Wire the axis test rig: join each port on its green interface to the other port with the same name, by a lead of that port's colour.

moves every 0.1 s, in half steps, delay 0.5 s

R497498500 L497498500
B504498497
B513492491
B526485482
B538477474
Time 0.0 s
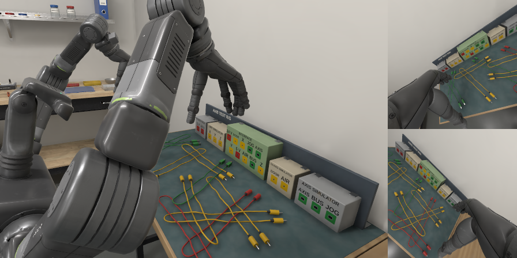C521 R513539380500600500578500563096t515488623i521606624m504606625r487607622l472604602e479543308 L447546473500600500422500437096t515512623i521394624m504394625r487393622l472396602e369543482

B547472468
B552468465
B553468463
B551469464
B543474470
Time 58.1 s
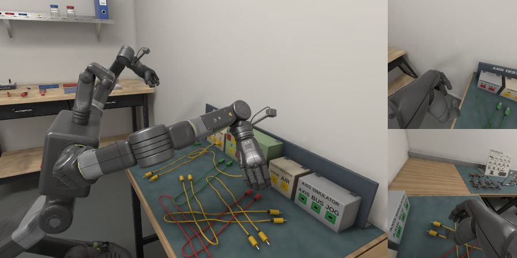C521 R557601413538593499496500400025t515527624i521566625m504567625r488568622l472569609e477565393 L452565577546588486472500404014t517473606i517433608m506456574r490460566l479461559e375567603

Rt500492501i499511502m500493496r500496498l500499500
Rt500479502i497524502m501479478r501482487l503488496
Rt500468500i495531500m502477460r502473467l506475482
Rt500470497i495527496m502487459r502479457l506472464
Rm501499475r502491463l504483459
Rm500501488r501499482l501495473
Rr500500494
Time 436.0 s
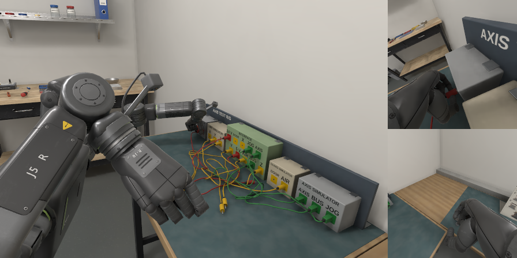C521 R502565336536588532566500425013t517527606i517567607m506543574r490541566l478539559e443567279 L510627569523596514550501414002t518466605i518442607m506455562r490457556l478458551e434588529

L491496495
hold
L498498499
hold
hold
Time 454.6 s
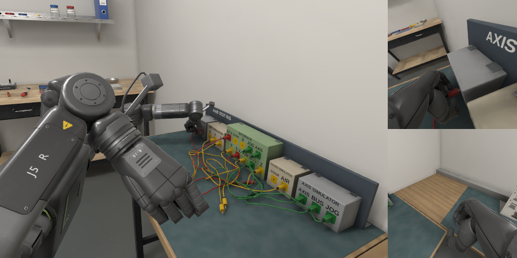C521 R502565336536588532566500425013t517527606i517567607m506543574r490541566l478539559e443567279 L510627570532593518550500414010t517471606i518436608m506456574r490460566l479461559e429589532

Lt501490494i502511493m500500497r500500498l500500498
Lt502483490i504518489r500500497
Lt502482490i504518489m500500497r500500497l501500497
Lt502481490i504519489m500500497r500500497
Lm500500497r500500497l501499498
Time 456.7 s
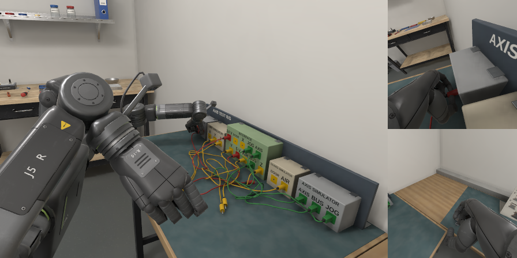C521 R501565336536588532566500425013t517527606i517567607m506543574r490541566l478539559e443567279 L511627570529593521559500420001t515464605i518442608m507455563r490458556l478458551e434589529

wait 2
L509500502500504500500
L503500502500506500500
hold
L505500504
L510500503500500500500
L515502504500498500500
L518502503
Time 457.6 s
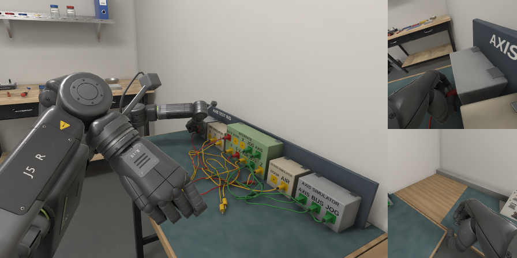C521 R501565336536588532566500425013t517527606i517567607m506543574r490541566l478539559e443567279 L511627570529593522561500421001t515464605i518441608m507455563r490457556l478458551e435589529

L519502505
hold
L515500507
L516500505
L516500502
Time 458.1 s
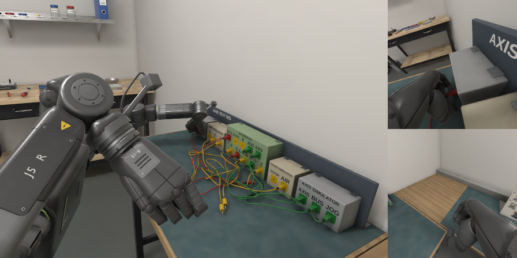C521 R501565336536588532566500425013t517527606i517567607m506543574r490541566l478539559e443567279 L511627570529593522560500420001t515464605i518441608m507455563r490457556l478458551e435589529

hold
L513502500
L513504500
L512504501
L512502501
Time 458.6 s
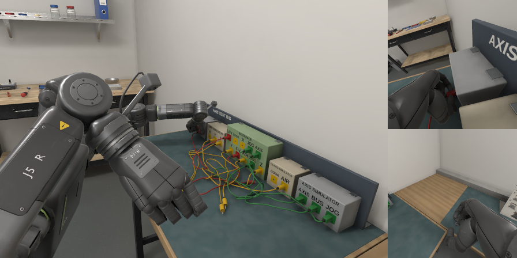C521 R501565336536588532566500425013t517527606i517567607m506543574r490541566l478539559e443567279 L512627571529593522561500421001t514464605i518441608m507455563r490457556l478458551e436589528

hold
hold
hold
L513502500
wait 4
L506500499
L500498500t505484491i504519488
L498498499t501494497i501507497
L498498499t499500500i500500501
Lt500501500i500499500
Lt500502500i500499499
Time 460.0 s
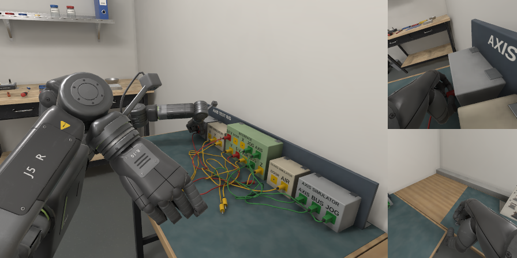C521 R501565336536588532566500425013t517527606i517567607m506543574r490541566l478539559e443567279 L512627571529593522561500421001t514464605i518441608m507455563r490457556l478458551e436589528

Lt500503500i500499499
L497496498t500506502i499496500m500500502r500501501l500501501
L491484495t502505501m500501506r500501502l500500503
L482470491i500497500m500502507r500502506l500501503
L466462482t503503500i500497500m500501507r500501504l501503504e473486512
L454462475m500500505l501502504e459486517
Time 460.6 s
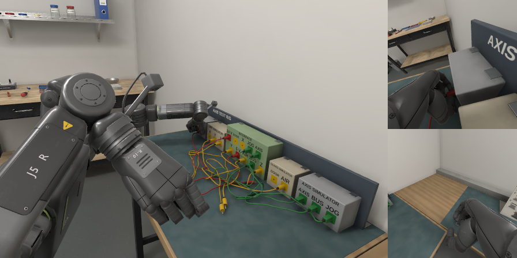C521 R502565336536588532566500425013t517527606i517567607m506543574r490541566l478539559e443567279 L512627571529593522560500420004t514465605i518439608m507455563r490457556l478458551e435589529

L448466472m500500504r500500502l501501503e455490519
L454474477
L471486485r500500502l500500502
L488494493r500500502
Lr500500502l500500502
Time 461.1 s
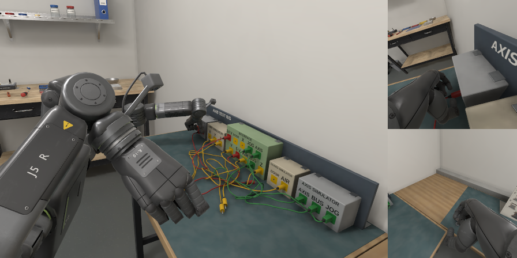C521 R502565336536588532566500425013t517527606i517567607m506543574r490541566l478539559e443567279 L509623569529593522560500420011t516472606i518434608m507457570r490459561l478460555e432588530

Lr500500502
hold
Lr500501501
hold
hold
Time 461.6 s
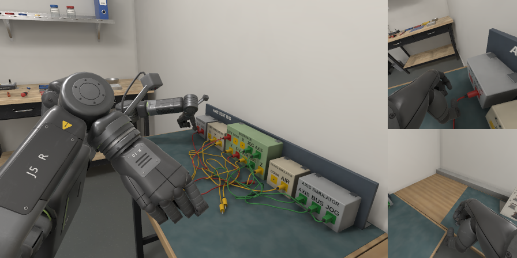C521 R502565336536588532566500425013t517527606i517567607m506543574r490541566l478539559e443568279 L500618565529593522560500420014t517473606i517433608m507457574r490459564l478461559e424587533

L518504509500506500500t500499500i500502499
L535512520500512500500t500496499i500504498m500499499r500500499l501500499
L546526525500516500500t500499499i500502499m500499500r500499500l501500500
L544532524500516500500t501500500i500500501r500500501
L532534517500512500500i500499501r500500501
L517528511t500500501
L505518504
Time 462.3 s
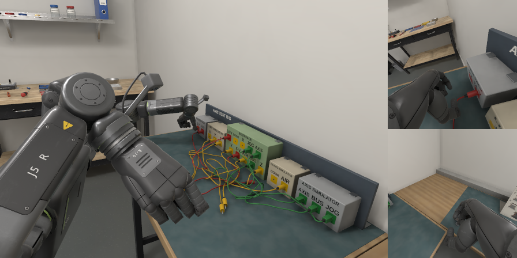C521 R502565336536588532566500425013t517527606i517567607m506543574r490541566l478539559e443568279 L501619565530593521559500419013t517473606i517433608m507457574r490460566l478461560e424587533

L500504500501500498500
hold
Lt500497500i500503500
Lt500495500i500505500
Li500505500
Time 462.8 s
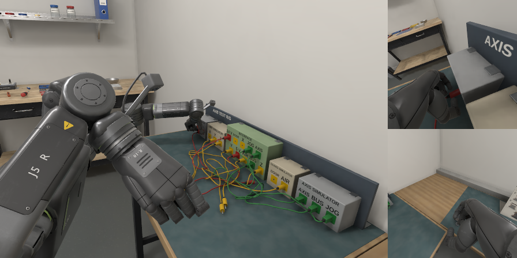C521 R502565336536588532566500425013t517527606i517567607m506543574r490541566l478539559e443568279 L511626570531593518550500414012t518472606i518435608m507456574r490460566l479461560e430589531

Li501505500
L498498499i501505500
Lt501500498i501503498
Lt501491495i502510494m500500498r500500497l500500498
Lt502483490i503516489m500500497l500500497
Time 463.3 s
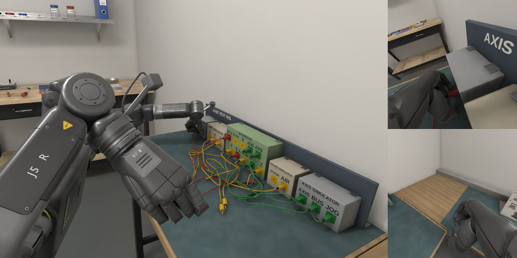C521 R502565336536588532566500425013t517527606i517567607m506543574r490541566l478539559e443568279 L511627570531593518550500414008t517469607i518437608m507456574r490460566l479461560e430589531

Lt502482489i503518488m500500497r500500497l501500497
Lt502481489i503519488m500500497r500500497l501499497
Lt502481490m500500497r500500497
Lt502482490i503520488m500500497r500500497l500500498
Lm500500497r500500497l500500498
hold
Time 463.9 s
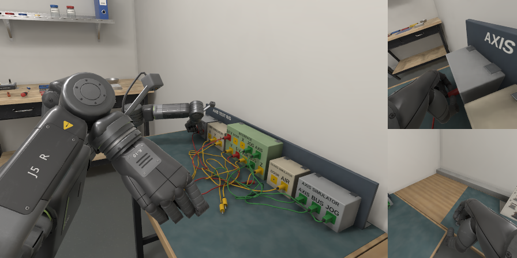C521 R502565336536588532566500425013t517527606i517567607m506543574r490541566l478539559e443568279 L511628571531593518551500414002t518466605i519442607m507456572r490460564l479461558e430589531

L500498500500498500500t503479487i505522484m500500497r500499497l500499498
L502498501500494500500t503478486i505523483m500500497l500499498
L503498502500492500500
L508500503500490500500m500499498r499499499l500499499
L510500503500490500500
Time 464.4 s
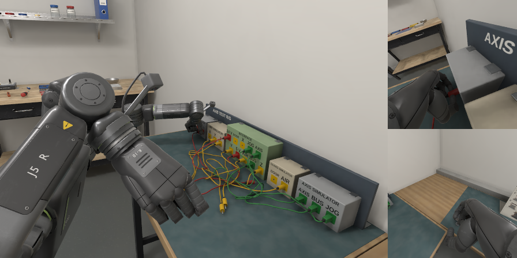C521 R502565336536588532566500425013t517527606i517567607m506543574r490541566l478539559e443568279 L511627570531593518551500414001t518465605i519442608m507456567r490460560l479461554e430589531

L514500505500488500500
L514500505r500498499
L512500504501496498500
hold
hold
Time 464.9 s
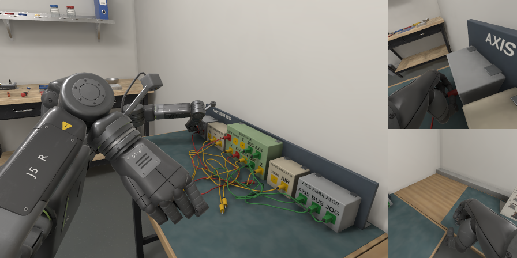C521 R502565336536588532566500425013t517527606i517567607m506543574r490541566l478539559e443568279 L511627571530593519554500416001t517465605i518442608m507456563r490459557l479459552e432589530

L512502501
hold
L512504501
L510504503
hold
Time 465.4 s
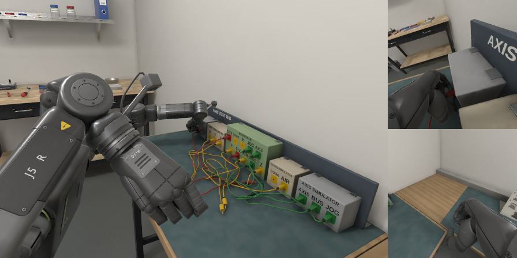C521 R501565336536588532566500425013t517527606i517567607m506543574r490541566l478539559e443568280 L512627571530593522560500420001t514464605i518442608m507455563r490457556l478459551e435589529

hold
L512502501
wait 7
L506500502
L500498500t505483490i504518488e497492500
L499498502t501494497i501507497
L500498500t500501500i500500501
Lt500501500i500499500
L498500499t500502500i500499499
L498500499t500503500i500499499
L496496499t500505502i499496500m500501502r500501501l500501501
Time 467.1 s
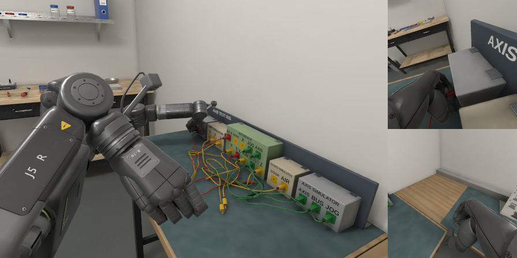C521 R502565336536588532566500425013t517527606i517567607m506543574r490541566l478539559e443568279 L511627571530593522559500419001t515464605i518442608m507455563r490457556l478459551e434589529

L491484495t502505501i499495500m500501505r500501502l500501504
L482470491m500500506r500502506l500501503
L466460482t502503500i499497500m500500506r500501504l501502503
L454460475i500498500m500500506l501501504
L451468472t501501500i500499500m499501505r500500502
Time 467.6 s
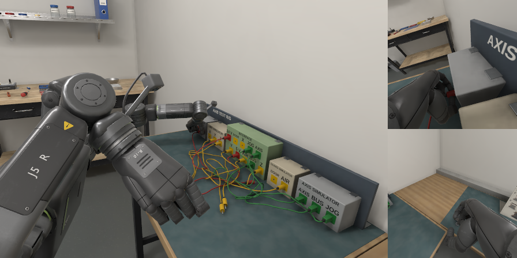C521 R502565336536588532566500425013t517527606i517567607m506543574r490541566l478539559e443568279 L512627571530593521559500419005t514467605i518439608m507455563r490457556l478459551e434588529

L456476476l500499503
L471486485r500500502l500500502
Lr500500502
Lr500500502
Lr500500502
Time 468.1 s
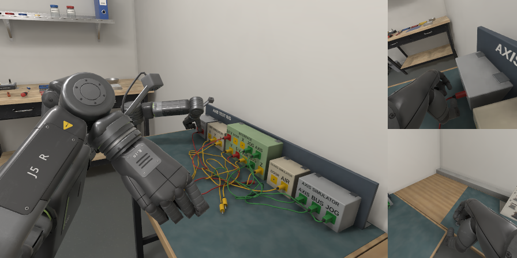C521 R502565336536588532566500425013t517527606i517567607m506543574r490541566l478539559e443567279 L506621568530593522559500419014t516473607i517433608m507456571r490459561l479461556e429587531

hold
Lr500501501
hold
hold
L491486478
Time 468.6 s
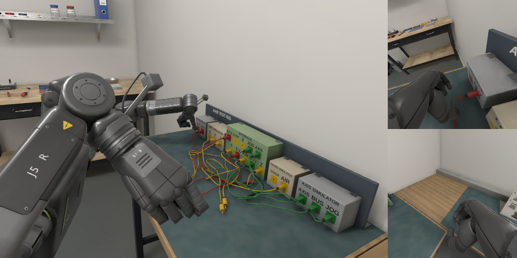C521 R502565336536588532566500425013t517527606i517567607m506543574r490541566l478539559e443567279 L500618565530593522559500419014t517473606i517433608m506457574r490459564l478461559e423587533

L485472453e492486497
L487460419500504500500
L496458394500508500500e506466489
L515466375500514500500e524450478
L530472369502516501500e537440468
L540478367499520502500e549440459
L543480366499522502500e549430449
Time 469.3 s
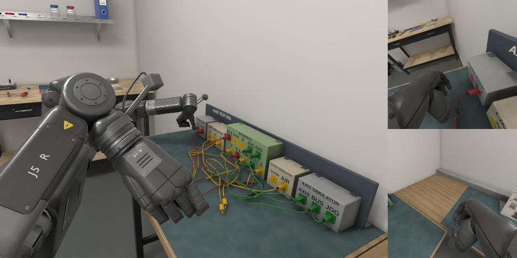C521 R502565336536588532566500425013t517527606i517567607m506543574r490541566l478539559e443567279 L499616562530593521559500419014t517473606i517433608m506457574r490460566l478461559e423586534

L545482366498522499500e552432442
L546484371500522500500e556446440
L549494374499524502500e560456435
L556500372500524500500e561458428
L559510374498524499500e565472426
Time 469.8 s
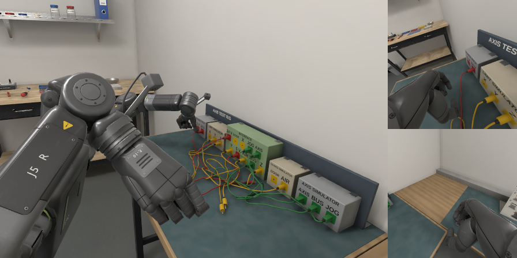C521 R502565336536588532566500425013t517527606i517567607m506543574r490541566l478539559e443567279 L502609536532593520551501414014t517473606i517433608m506457574r490460566l478461559e428575528

L561518378498524499500e569492427
L566524382498524499500e570504425
L568528386498522499500e574512418
L571534395500520500500e568520419
L573540405500518500500e566530417
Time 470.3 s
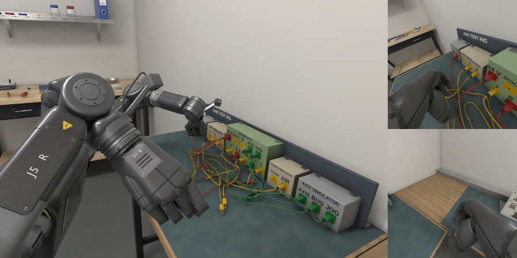C521 R502565336536588532566500425013t517527606i517567607m506543574r490541566l478539559e443567279 L516607501534593513532501405014t517473606i517433608m506457574r490460566l478461559e442561513

L570546423498514499500e557532423
L562546442498510499500e544534436
L548538464500508497500e535538458
L536530480e526540472
L519514492e516522482
